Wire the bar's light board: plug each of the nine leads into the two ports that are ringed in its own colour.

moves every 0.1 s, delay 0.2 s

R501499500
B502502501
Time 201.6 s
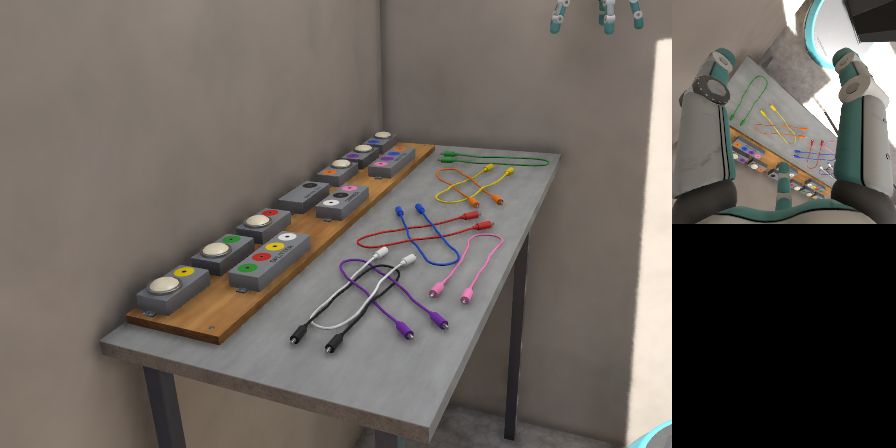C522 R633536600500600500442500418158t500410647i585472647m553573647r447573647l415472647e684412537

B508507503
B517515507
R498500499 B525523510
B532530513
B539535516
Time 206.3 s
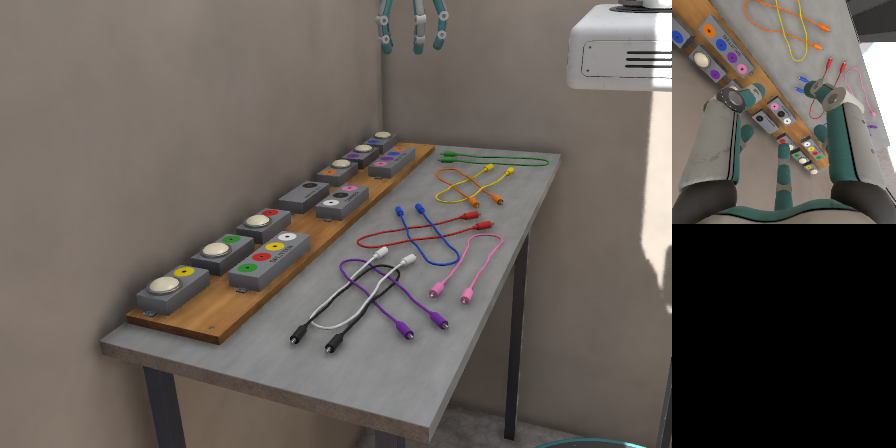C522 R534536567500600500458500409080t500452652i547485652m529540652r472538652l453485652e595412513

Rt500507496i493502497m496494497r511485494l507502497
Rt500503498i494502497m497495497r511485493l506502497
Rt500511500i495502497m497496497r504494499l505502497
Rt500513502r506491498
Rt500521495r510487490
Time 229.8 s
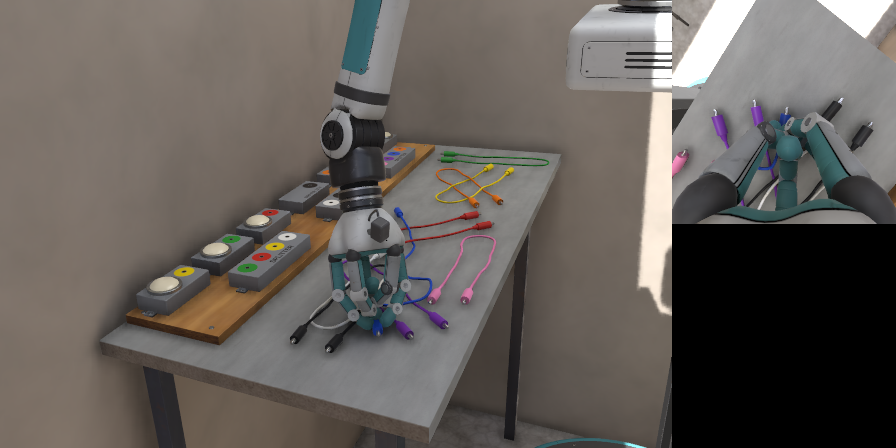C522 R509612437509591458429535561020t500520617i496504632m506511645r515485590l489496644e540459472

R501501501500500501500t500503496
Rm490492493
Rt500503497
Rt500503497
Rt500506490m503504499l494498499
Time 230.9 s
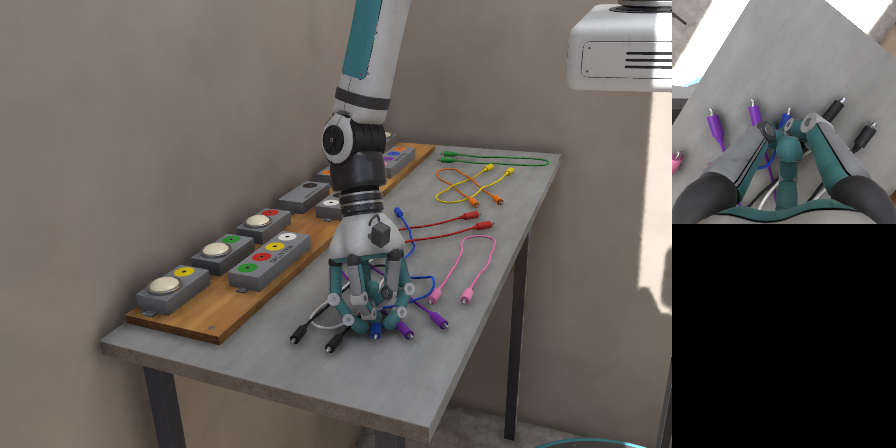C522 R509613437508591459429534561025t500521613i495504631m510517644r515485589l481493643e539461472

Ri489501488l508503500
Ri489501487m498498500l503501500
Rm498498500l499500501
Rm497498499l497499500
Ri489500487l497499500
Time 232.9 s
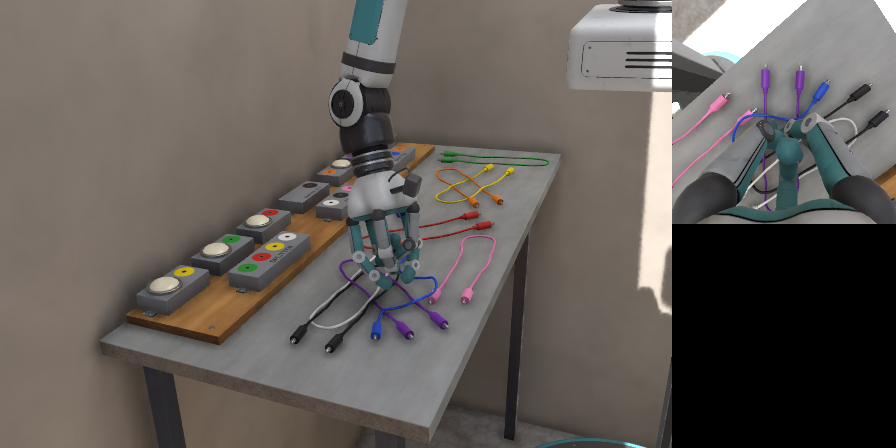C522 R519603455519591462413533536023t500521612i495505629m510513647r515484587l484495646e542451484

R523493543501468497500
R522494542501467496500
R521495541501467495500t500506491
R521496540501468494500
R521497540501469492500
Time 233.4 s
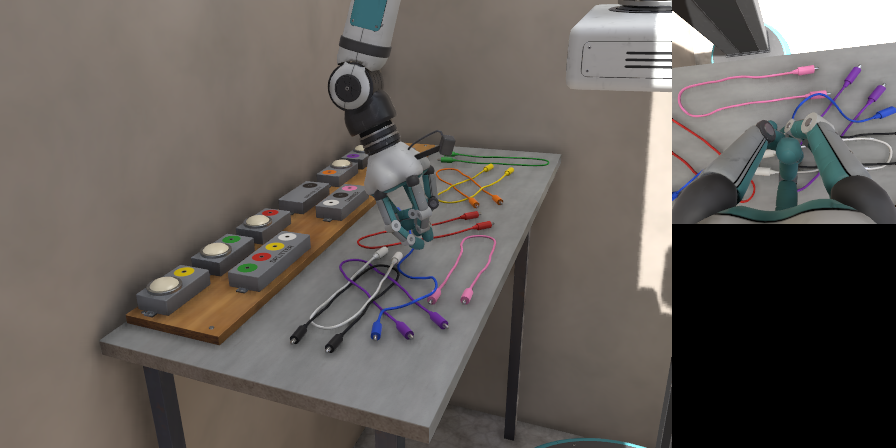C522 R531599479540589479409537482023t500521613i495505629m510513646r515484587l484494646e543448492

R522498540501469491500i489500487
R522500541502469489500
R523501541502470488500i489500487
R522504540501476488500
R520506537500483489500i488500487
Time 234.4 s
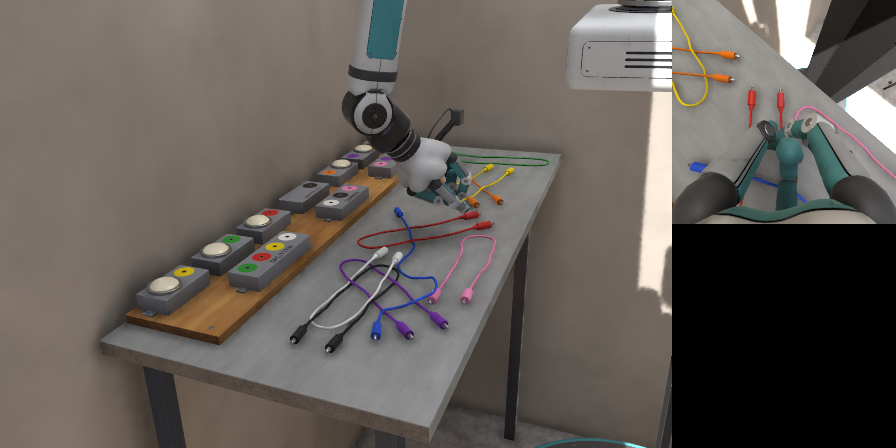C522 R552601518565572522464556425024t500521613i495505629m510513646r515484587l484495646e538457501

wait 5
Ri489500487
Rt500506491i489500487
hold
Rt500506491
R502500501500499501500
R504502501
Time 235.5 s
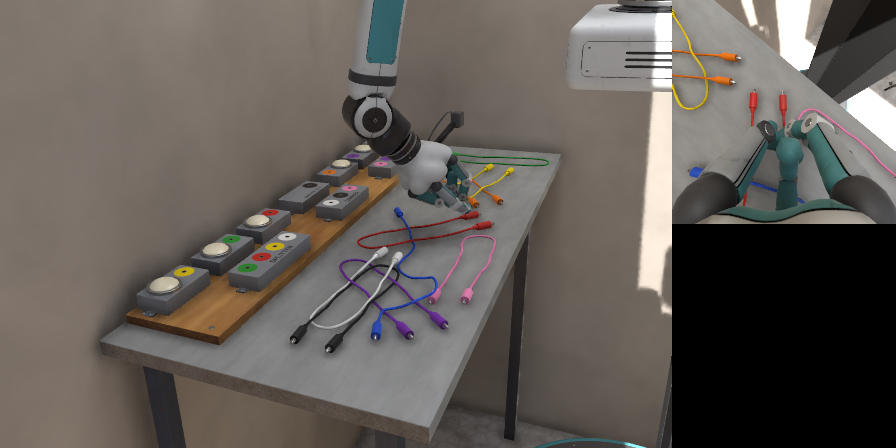C522 R552602518566572522464556426024t500521613i495505629m510513646r515484587l484495646e538458502

R508506502500498501500
R511509504500497502500i489500487
R513512505
R513514504500500500500
R510515504
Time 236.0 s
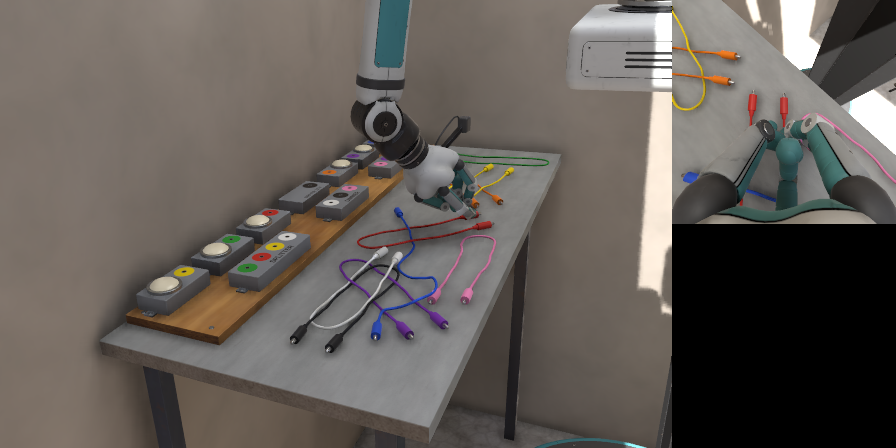C522 R555605520564573525465556425024t500521614i494505628m510513646r516484586l484495646e538459502

R507514503500501498500
R504512501
R502510500
R501507500
R502505501
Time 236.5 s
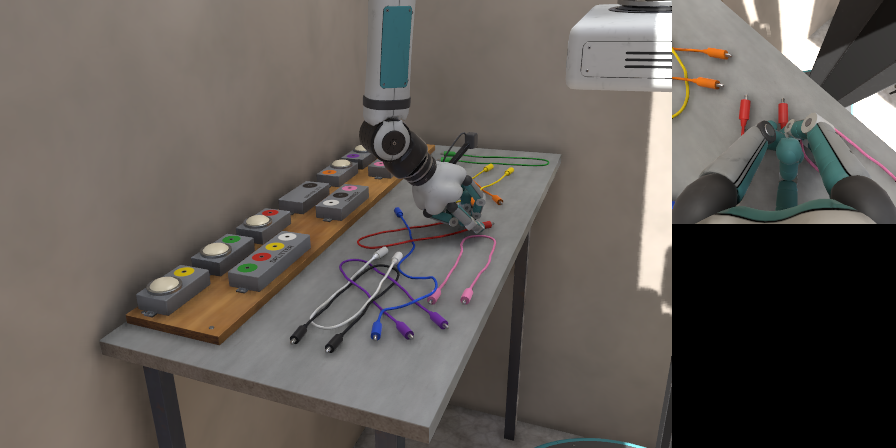C522 R558612521566572524466556425024t500521613i495505629m510513646r515484587l484495646e535466504

Rm499501501l500501501
R502502501m498503502l498503502
Rm496505503l497505503
Rm495507503l494507503
Rt500503500i492499494m490496498l507509498
Rt500502498m486489490l515510490
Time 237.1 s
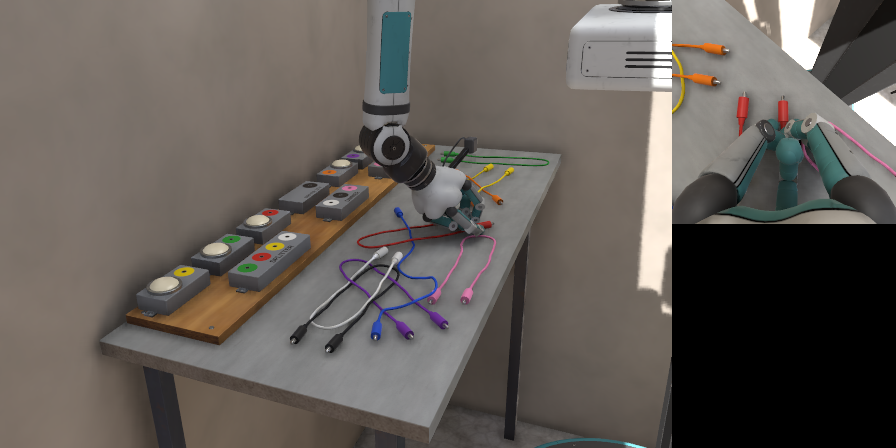C522 R558614521566572524466557425022t500521613i494505629m510510646r515484587l487493646e534468504

Rm488491490l513508490
Rt500503496m491496494l507507494
Rl505507495
Rm492497496l505507496
Rt500503497m493498496
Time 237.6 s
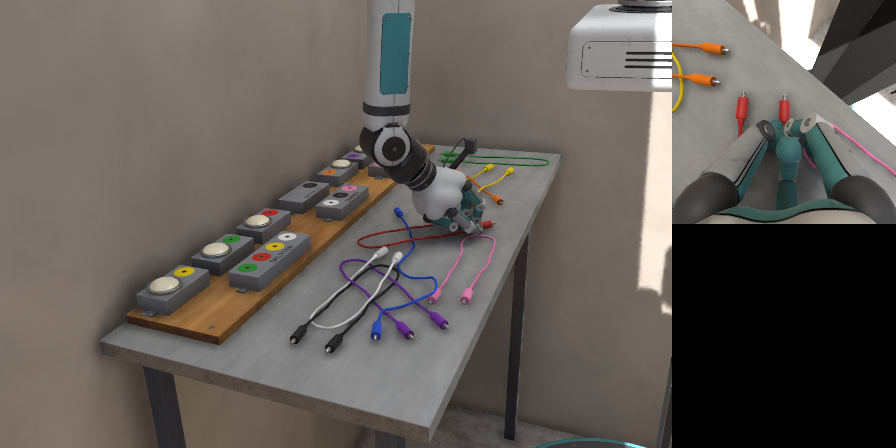C522 R559614521566572524466556425018t500520615i495504631m506507644r515484588l492496644e534469504

hold
hold
hold
hold
R501497500
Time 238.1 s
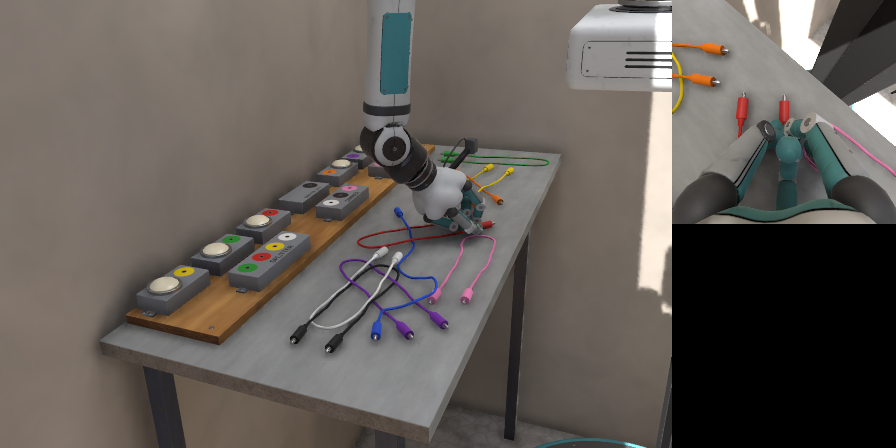C522 R559614521566572524466556425018t500520615i495504632m506507644r515484589l492496644e534469504

R500492500
R498480501500500502500t500503496
R496467501500501505500m492494494
R488457502499504512500m491492493
R481451503498508517500t500503497m490491491
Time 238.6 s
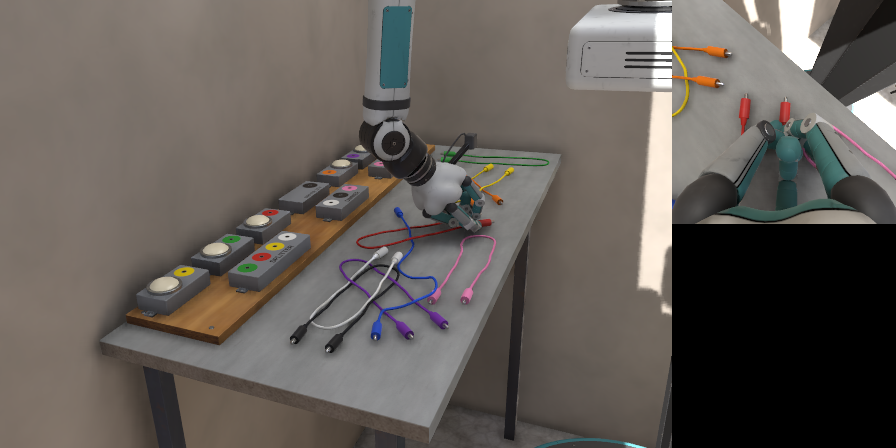C522 R558611521565572524465556425019t500520616i495505631m505509644r515484588l491497645e536465504

R473453504497512523500m490491491
R468459504497514527500m490491491l507506495
R464465504497515529500
R462470504497515530500
R459475505498515530500
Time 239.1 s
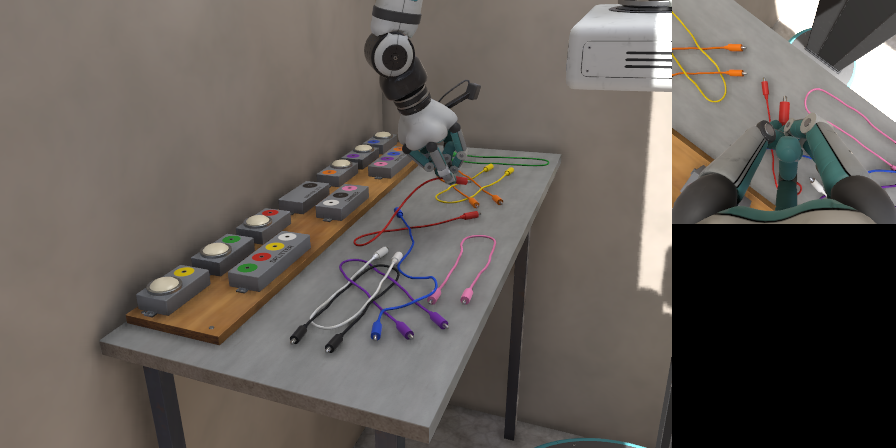C522 R545588522539591513437537431018t500521615i495504631m504508643r515484589l490497645e554435507

R456479505499515531500
R453482505500514531500
R450485504500513530500
R451489503501511527500
R455494504503509524500
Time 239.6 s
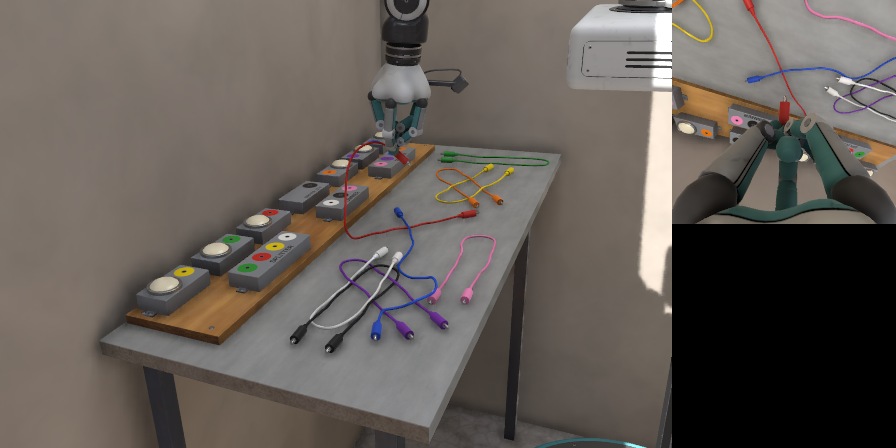C522 R521576524487599507413492452018t500520616i495504631m504508643r515484588l490497645e570421507

R457498503504508522500
R452503503505509522500
R446508503506509523500
R444517503507508521500
R447526503507507518500
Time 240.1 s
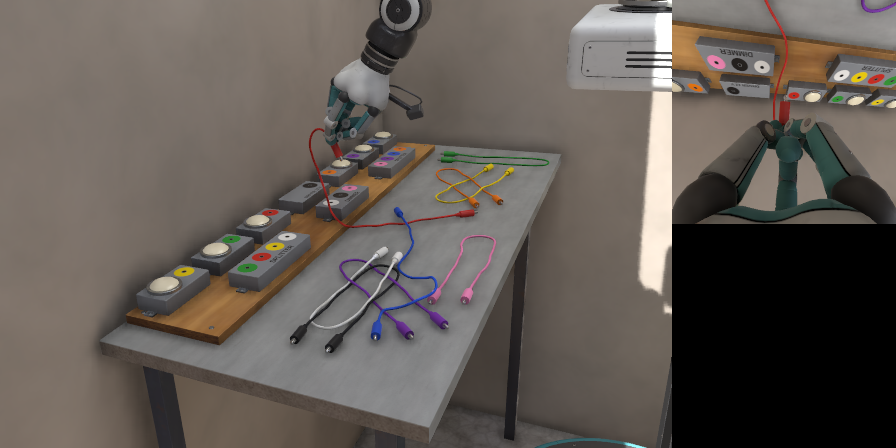C522 R494572527448584518417456466018t500521615i495504631m504508643r515484589l490497645e564426506

R458534503505504512500
R470537502503502507500
R483534501
R493528500500500500500
R499517499
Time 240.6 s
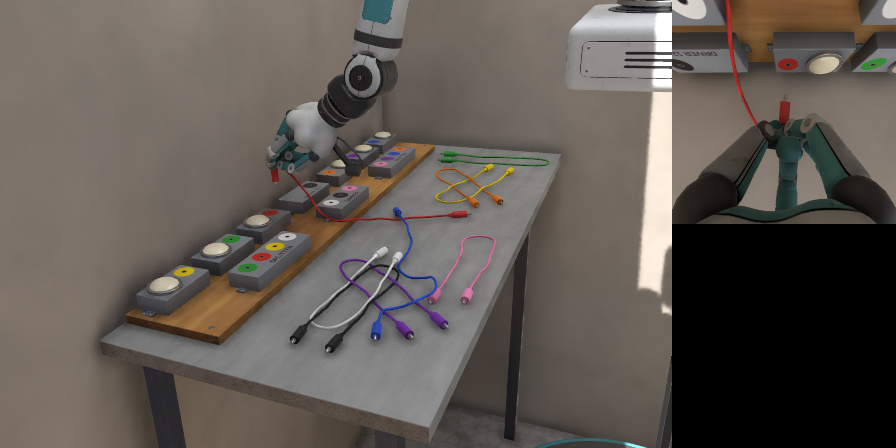C522 R468585529431565532428438470018t500520616i495504631m504508643r515484588l490497645e544448504

hold
hold
hold
hold
hold
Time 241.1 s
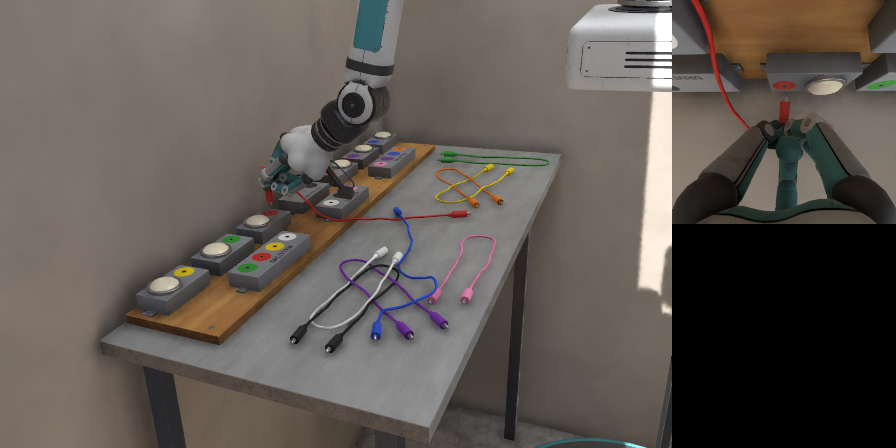C522 R466593529431565532428438470018t500521615i495504631m504508643r515484588l490497645e540455504

R501499501
hold
hold
hold
hold
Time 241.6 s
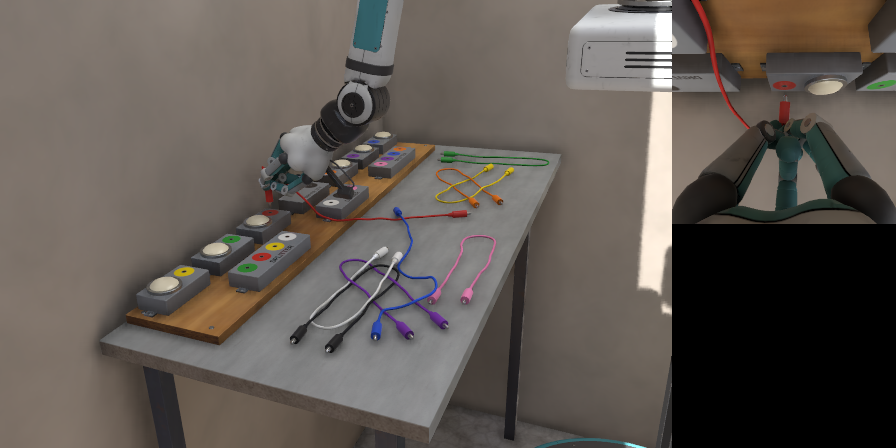C522 R466593529431565532428438470018t500520616i495505631m504508643r515484588l490497645e540455505

hold
hold
hold
hold
hold
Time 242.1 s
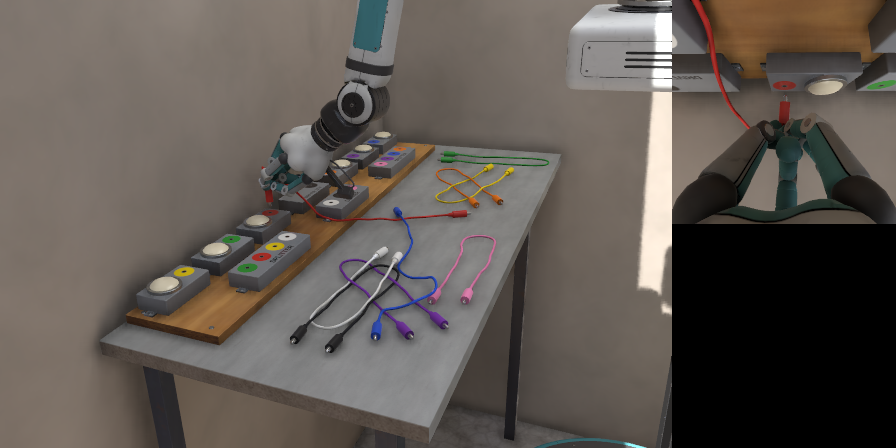C522 R466593529431565532428438470018t500521615i495505631m504508643r515484588l490497645e540455505

R501500500501499500500
R501501500502499500500
R502502500502499501500
R502503500503498501500
R503503500504497501500
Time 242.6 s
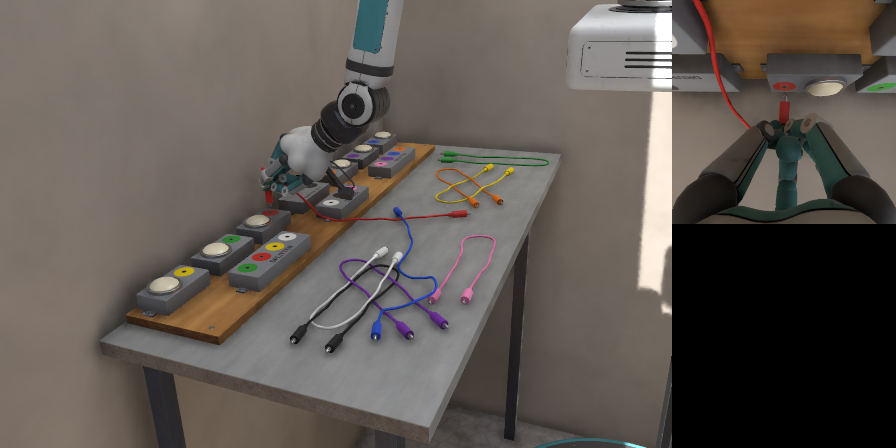C522 R466594529431565533428439468018t500520616i495505631m504508643r515484588l490497645e539456504

R502503499504498501500
R502503499503498501500
R502502500502498501500
R502502501
R502503501
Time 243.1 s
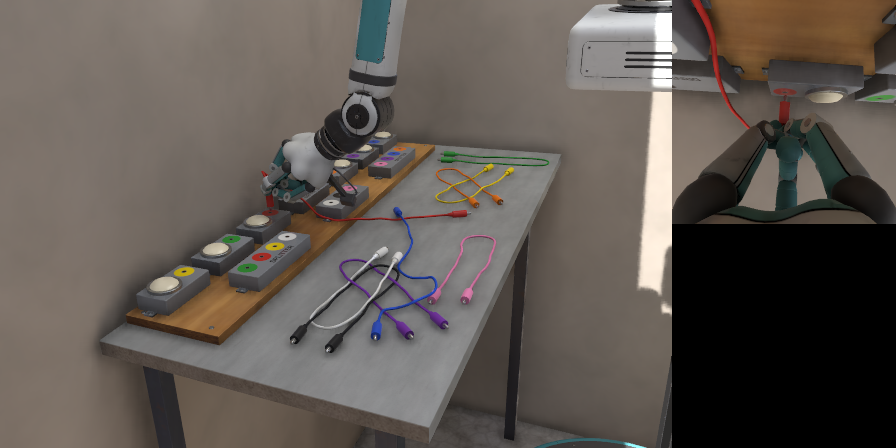C522 R466596528429561534430440462018t500521615i495505631m504508643r515484588l490497645e538459504

R502503500
R503503500
R503503500
hold
hold
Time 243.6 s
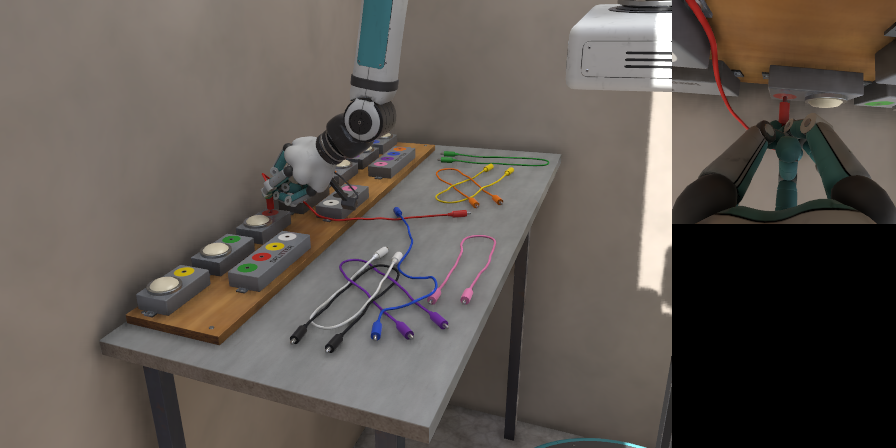C522 R467597528428561534431440460018t500520616i495505631m503509643r515484588l490498645e537461504

hold
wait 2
R502501500
hold
Rt500503496
R501500501500500500500
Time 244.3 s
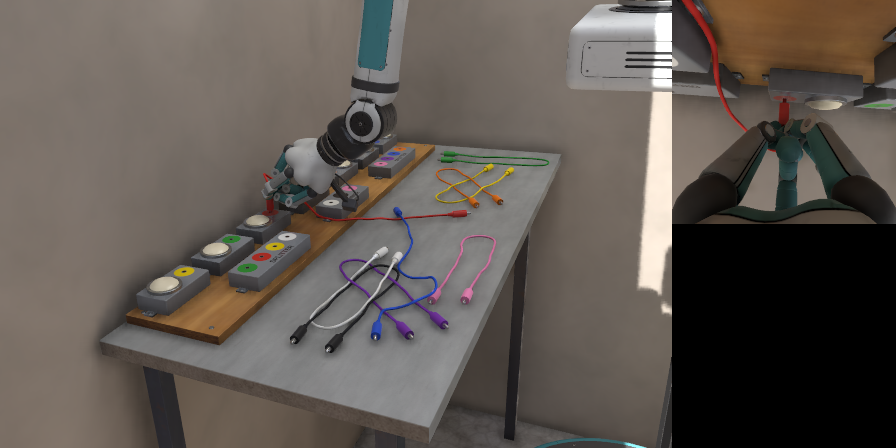C522 R467598528428561534431440460019t500521615i495505631m503509643r515484588l489498645e537461504

Rt500503496
Rt500503497
hold
hold
hold
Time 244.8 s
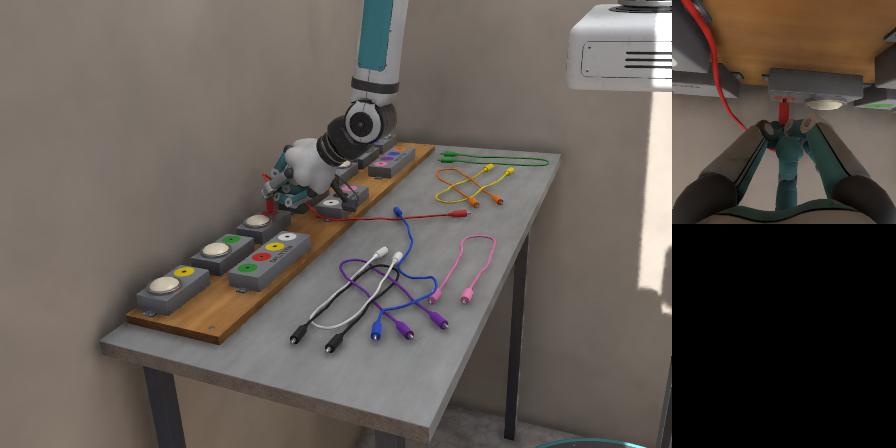C522 R467598528428560534431440460019t500520615i495505631m503509643r515484588l489498645e537461504

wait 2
R502505501499500496500
R502509501497500493500
R503510501
R504511500
R505513499m494487491l511501494
R506512499t500503497
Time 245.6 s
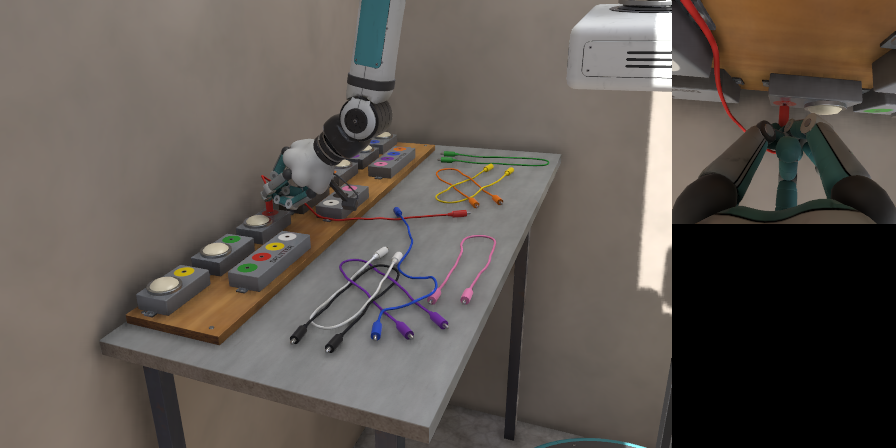C522 R467600528431565532428442461020t500520616i495505631m501512644r515484588l487501645e537461505

Rl512501494
hold
R504509500499500497500
Rt500503495
hold
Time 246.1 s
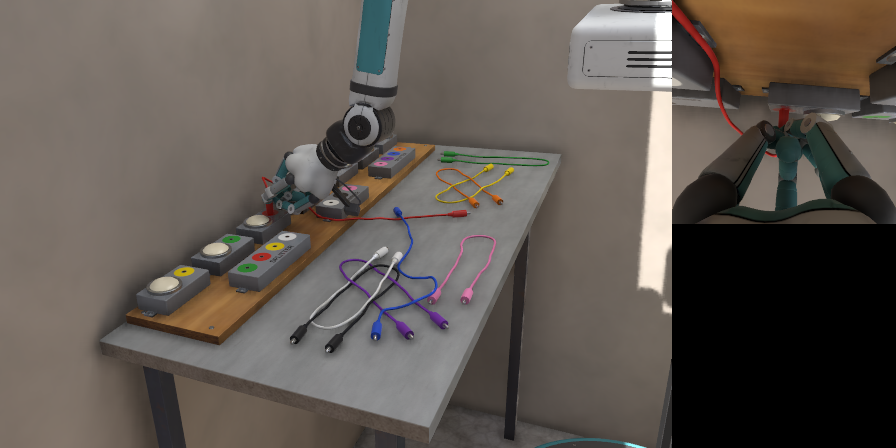C522 R468601528430564533429442461022t500520616i496504632m498515644r515484588l484505645e536463504

R503507501
R499499502
R495492503
R496493503
Rt500504497
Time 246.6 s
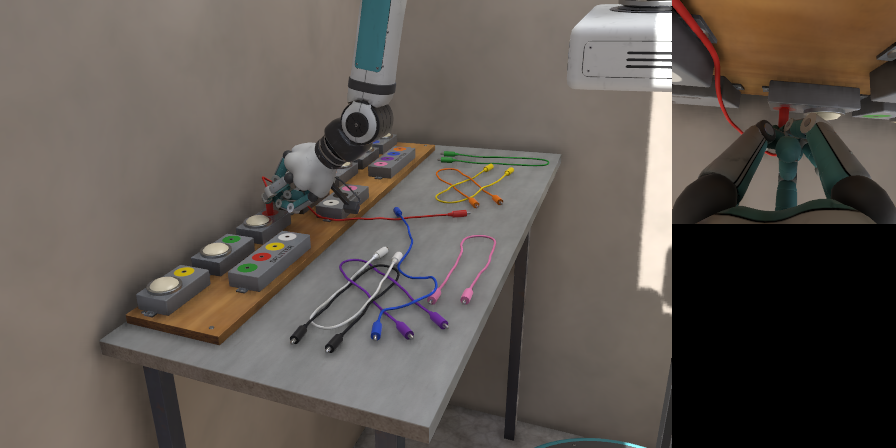C522 R467601528431565532428443461020t500520615i495504631m500512643r515484588l486502645e537462504

R500498501m492490492l508506495
Rm491491492
Rt500505493m503504500l495498500
Rt500506490i489500488m504507500l492497500
Rm504507500
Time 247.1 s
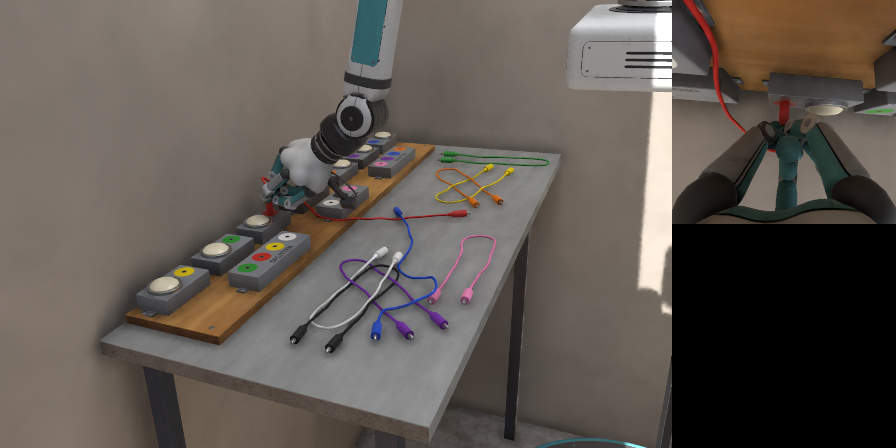C522 R466599529432566532427443462019t500521615i495505631m503509643r515484588l489498645e537460505

Rt500505490i489500488m503504501
R502499500t500505491m502499502l501500501
Rm500496502l504500502
Ri490500488
Rm500498501
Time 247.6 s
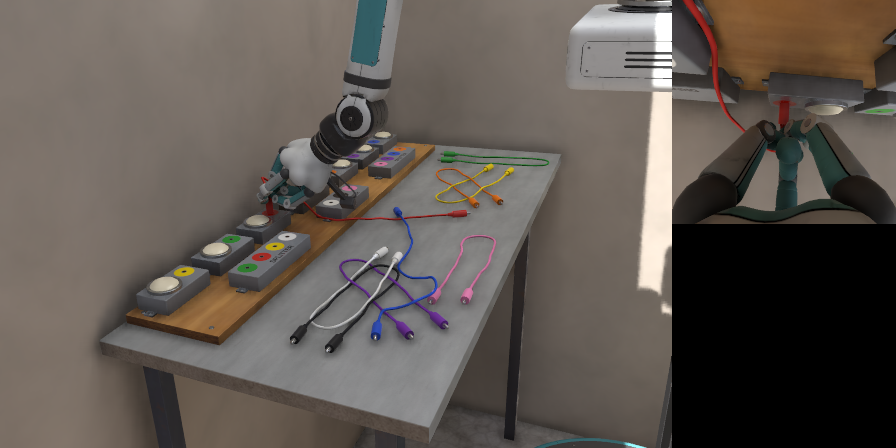C522 R466599529432566532427443462024t500521613i494505630m508515645r515484587l482495645e537460505

Ri490500488
Rl501500500
Rm500499501
Rt500505492
hold
R503497500
R509488495
R516477488498500498500t500505493
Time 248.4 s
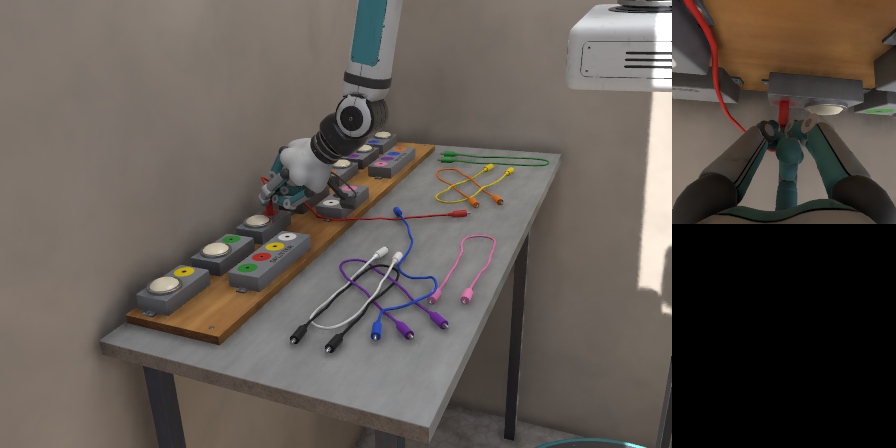C522 R466599529432566532427443462022t500521612i495506629m508511647r515484587l486495647e537460505

R524471476493503495500
R530471466487507491500
R531477459482511488500
R530484458478514487500
R527490460476516487500t500505492
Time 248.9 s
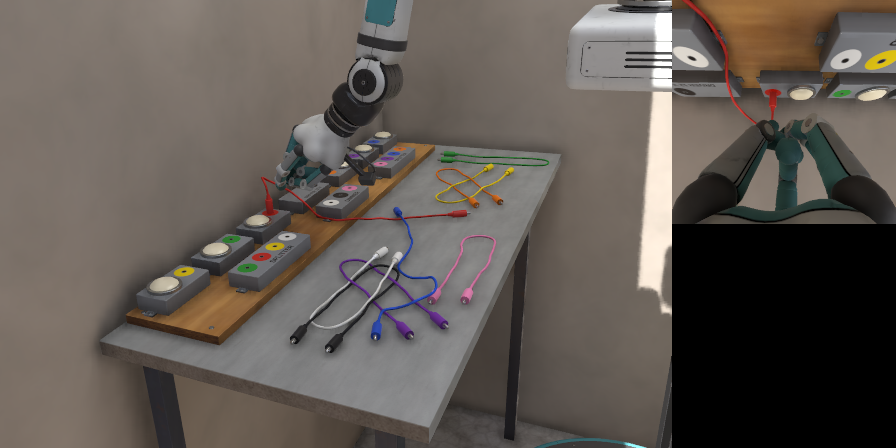C522 R477588517440576527420446474022t500521613i495506629m508511647r515484587l486495647e545446499

R524494463475517487500
R521497466475517487500
R520499468475517487500t500505493
R519501469474518487500
R518501470474518487500
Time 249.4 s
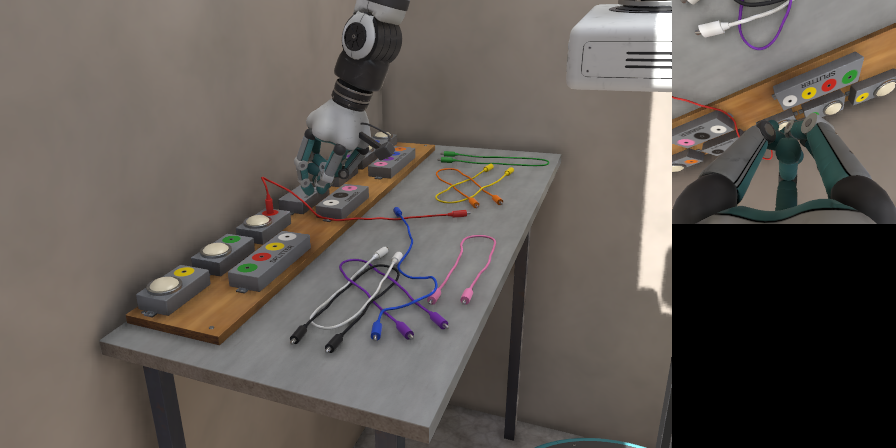C522 R490585496465594504409465520022t500521613i495506629m508511647r515484587l486495647e554433493

R517502471475517487500
R517504471475517487500i489500488
R517505471475517487500
R517506472475517487500t500505492i489500488
R516508472475517486500
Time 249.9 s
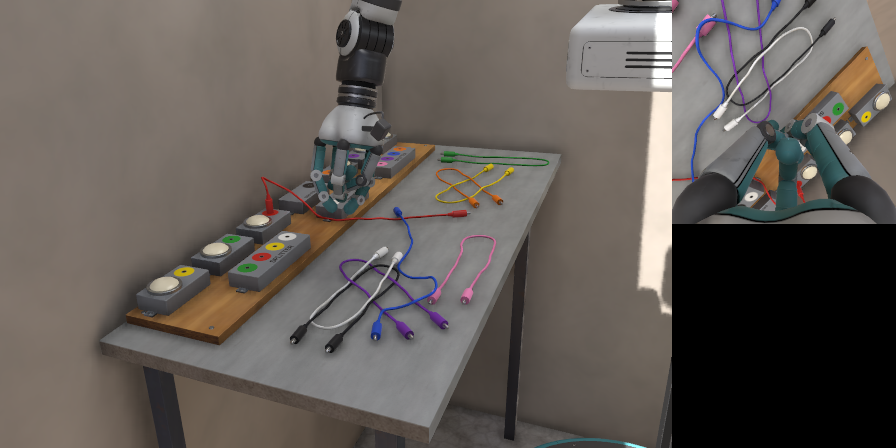C522 R500586479483594469417503556022t500521612i495506630m508511647r515484587l486495647e554434496

R517510471475516486500
R516512471477514486500
R515514473481511488500t500505493
R513516479488505492500
R510516485494501495500
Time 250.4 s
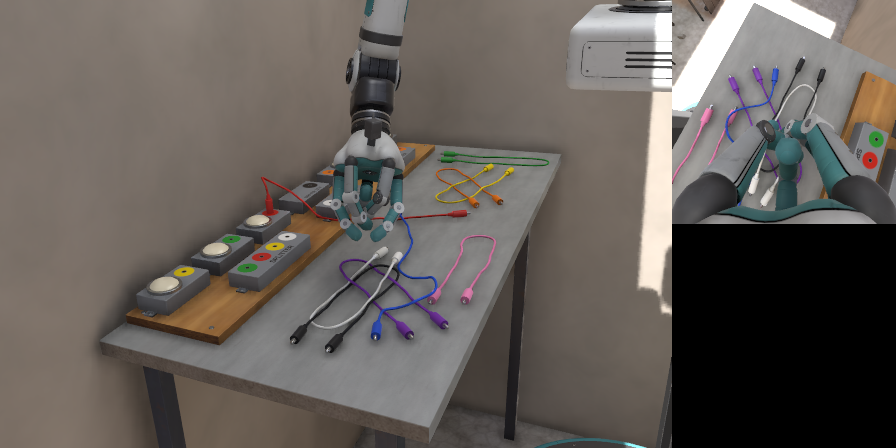C522 R508591462491577437441547566022t500521613i494506629m508511647r515484586l486495647e546444499

R505510492
hold
Rt500505492
hold
hold
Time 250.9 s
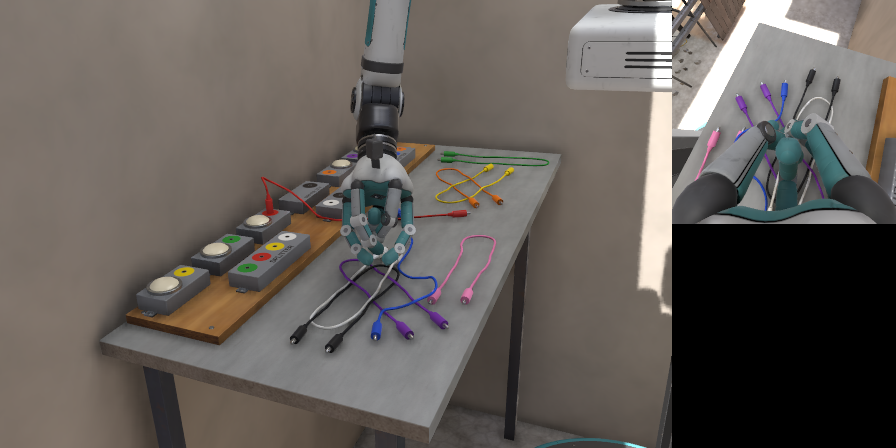C522 R511596457494572431446556563022t500521612i495506630m508511647r515484587l486495647e540453498

hold
Rt500505493
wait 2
Rt500486520i510493510m505507500l492498500
Rt500480522i511492509
Rt500488508i511494507m505507500l492498500
Rt500487506i511497504m505507499l492497499
Rt500487505i511498504m505507499l492497500
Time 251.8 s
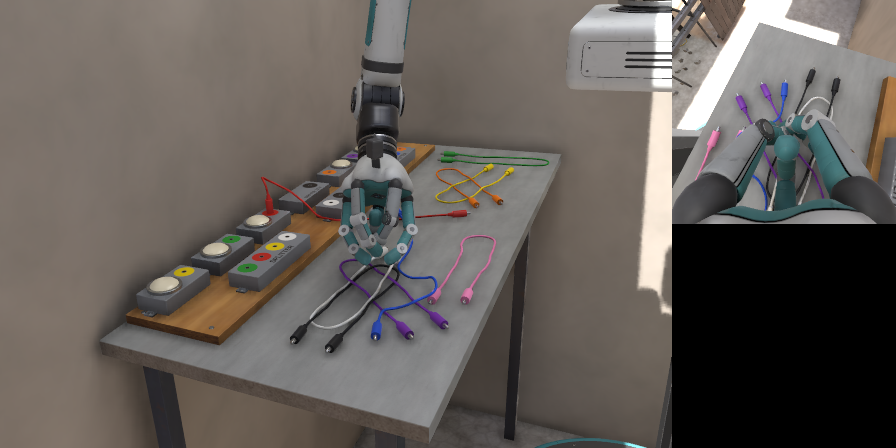C522 R511596457494572431446556563019t500513626i503499638m511515647r513483591l481494647e540453498

Rt500487504i512497504m506508500l490497500
Rt500487503i512496503m505507500
Rt500486504i512496503m503505501l495498500
Rt500481508i512496502
Rt500478511i510497502
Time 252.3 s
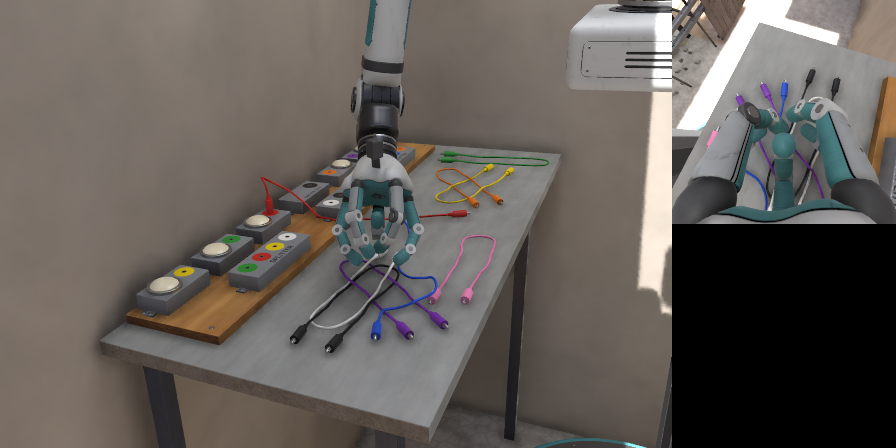C522 R511596457494572431446556563024t500493633i519494644m519526646r512483593l469490646e540453498

Rt500483509
hold
Rt500507502
Rt500512502
Rt500520495
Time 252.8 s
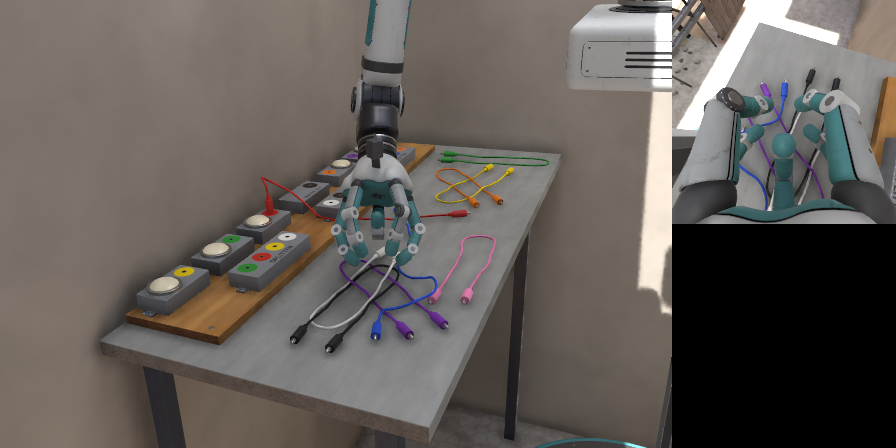C522 R511596457494572431446556563043t500466646i532490647m520528647r512483593l467489646e540453498

Rt500528484
Rt500528480
Rt500523482
Rt500518484
Rt500516485
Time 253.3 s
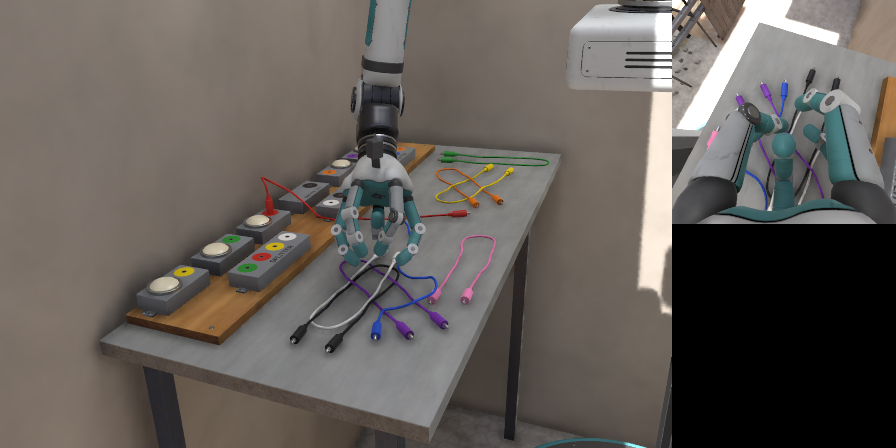C522 R511596457494572431446556563021t500500633i532490647m520528647r512483593l467489646e540453498

Rt500516484
Rt500516483
Rt500516481
Rt500516480
Rt500516479
Rt500501503i491503501m495492501l508503502
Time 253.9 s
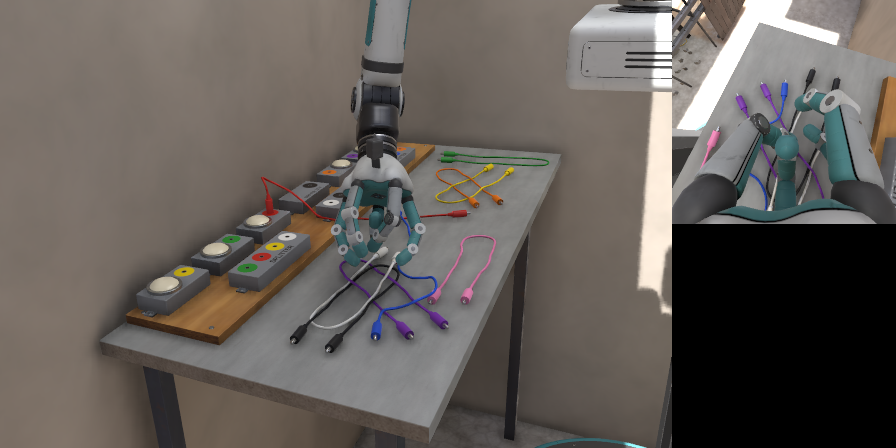C522 R511596457494572431446556563028t500513626i532490647m520528647r513486592l467489646e540453498

Rt500510485i492502501m495493501l508503501
Rt500512476i483505493m495493501l508503501
Rt500512478i483505492m494492500l509503500
Rt500511480i484505491m494491499l510503499
Ri485505490l509503499
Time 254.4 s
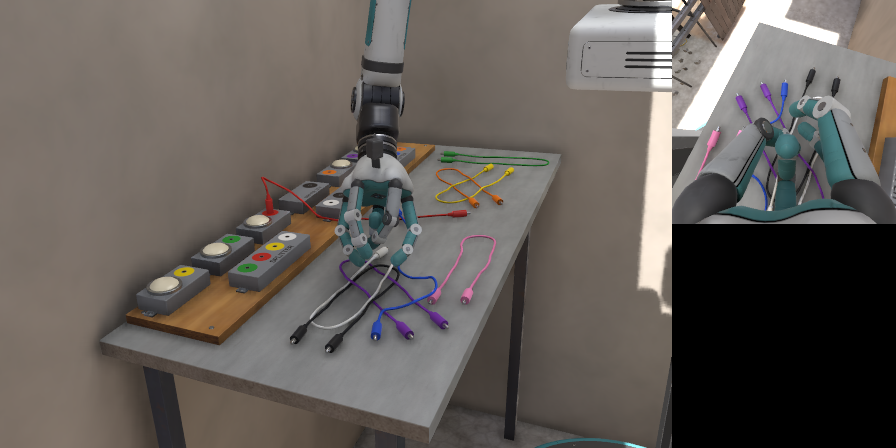C522 R511596457494572431446556563026t500518619i519493644m515521648r514485592l475492648e540453498

Ri486505489
Ri487505488
Ri488504487
Ri488504487
Ri488503487
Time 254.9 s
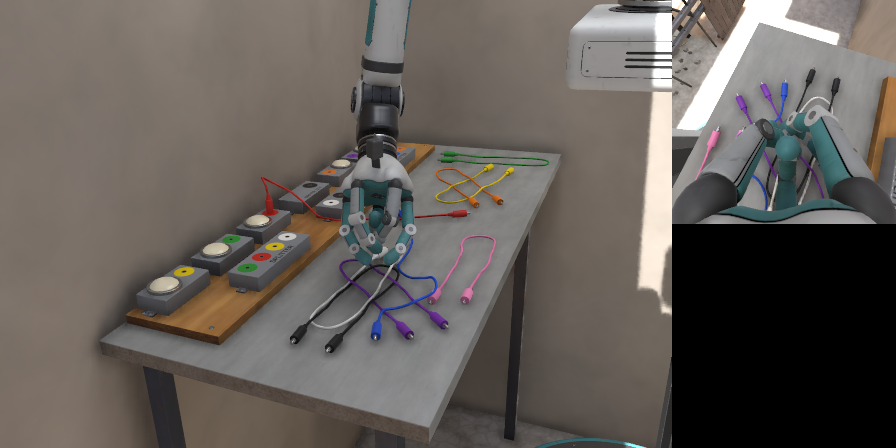C522 R511596457494572431446556563020t500519616i501500631m510513647r514486591l485495647e540453498

Ri488503487
Ri488503487
Ri488503487
R502499499502499498500i488503487
R501500497506498495500
R500501494510497492500i488503487
R500502492514497491500
R499502491516498492500
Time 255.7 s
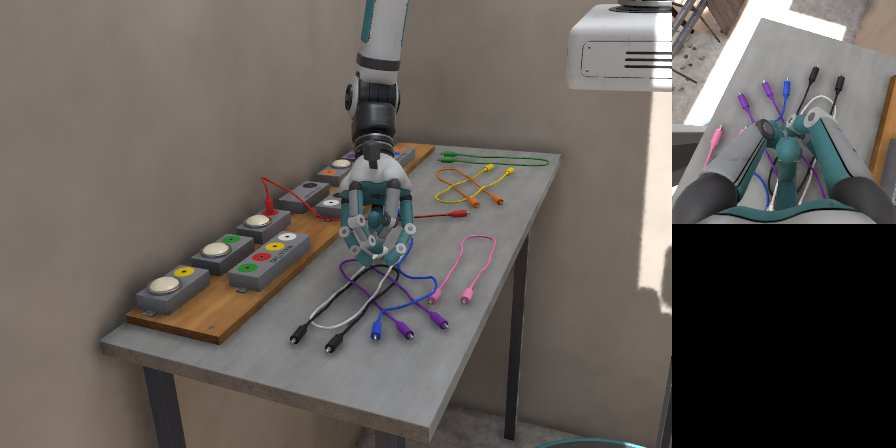C522 R511597456499576435448555565021t500519615i500501630m510513647r514486590l485495647e541452497

R499502490517499493500
R500502490518500495500
R500503490519501498500
R500503489518502501500
R500504487517503503500
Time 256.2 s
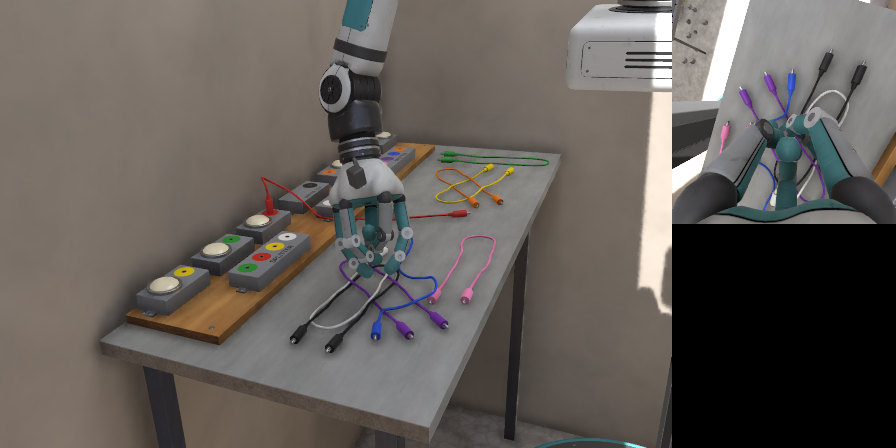C522 R510599451511591461452540578021t500519616i499502630m510513647r514486590l485495647e543448484

R501505486516504505500i488503487
R500507484514505506500i488503487
R500509481510504507500
R500511479506502506500
R499513480503499504500
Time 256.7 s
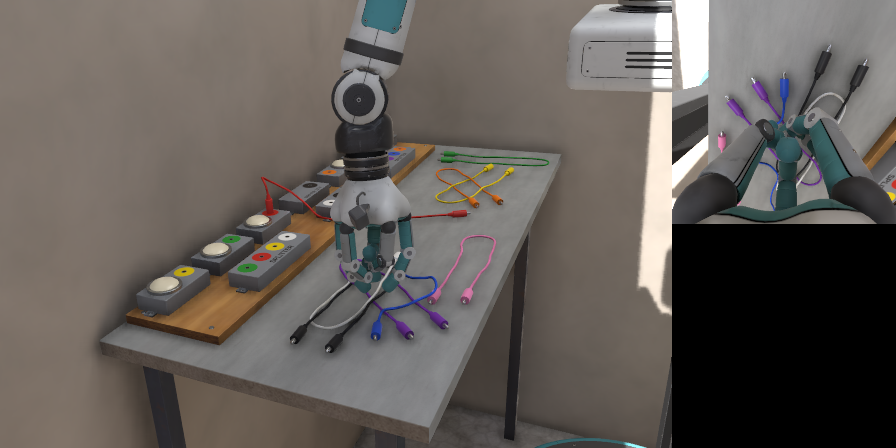C522 R509603444503599487456513589021t500519615i499502630m510513647r514486590l485495647e547447469

R499515483501498502500
R500514490
R501511497
R501512500
R502514501
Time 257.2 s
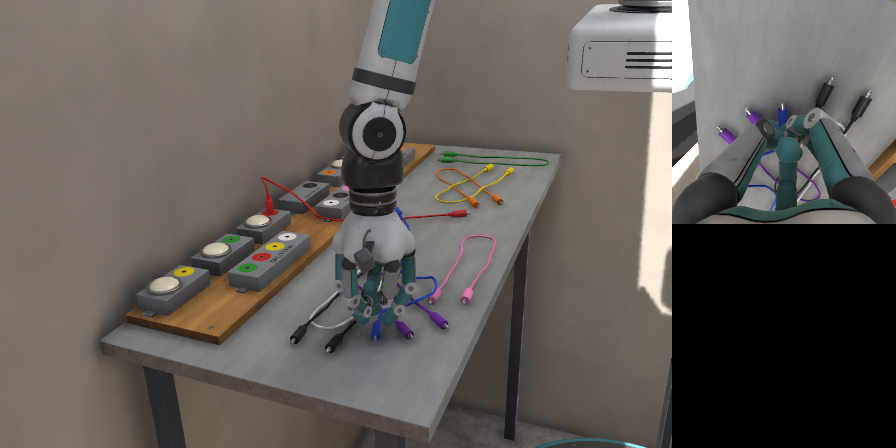C522 R508610436498600492455507589021t500520615i499502630m510513647r514486589l485495647e547454459

R502509501
Ri488502486l498499500
Rm501502501l497499501
Ri488502487m501503501l495500502
Rt500506494i490501495m494493499l508503499
